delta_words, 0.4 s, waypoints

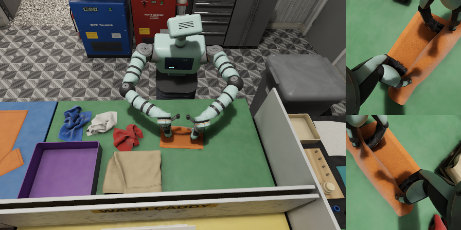R 29 1107 670, 4 75 66, 12 65 -75, 14, tips 12 26 104, 18 53 105, 4 52 105. L 178 1108 662, 4 75 66, 19 -65 73, 11, tips 13 -27 105, 17 -51 105, 3 -51 105. Base. Camera 1953, 4 81 58, 100 -5 0

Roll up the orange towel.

R left 1 down 2 near 6 close 1t500500500i500500500m500500500 L down 2 near 6 close 3t500497499i500500500m500500499 B500500500
